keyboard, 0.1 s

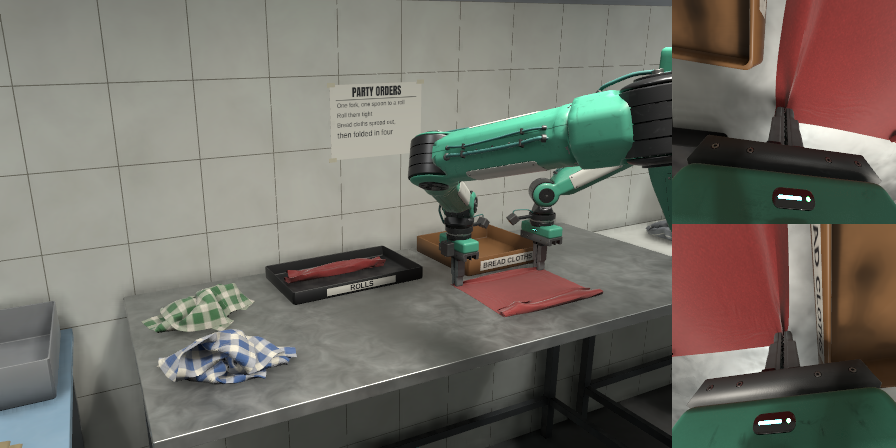R 555 553 1500, 1 100 -1, -41 1 91, 2. L 306 553 1395, 1 100 0, 41 0 -91, 2. Base. Camera 567, -1 27 96, 100 3 0

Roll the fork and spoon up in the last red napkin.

R> z2 L> z2
